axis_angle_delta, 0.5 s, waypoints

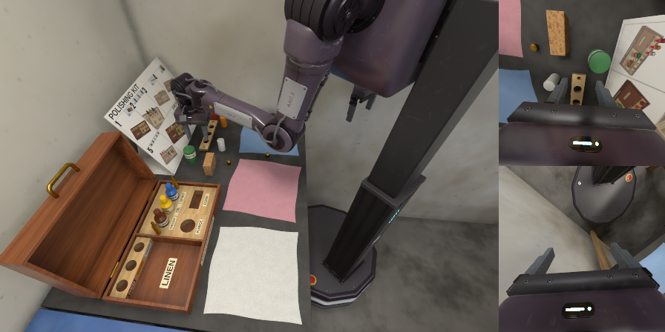R 153 -189 933, 0 0 -100, 0 100 0, 110. L 461 362 914, 0 0 -100, 68 73 0, 54. Base. Camera -237 602 1508, 56 -37 -74, -60 -80 -5

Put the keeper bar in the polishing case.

right position: 0.0 0.0 0.0; rotation: -0.99 0.08 0.07 0.1
left position: 6.7 -7.5 -3.1; rotation: -0.13 -0.03 -0.99 1.3
base: 0.0 0.0 0.0
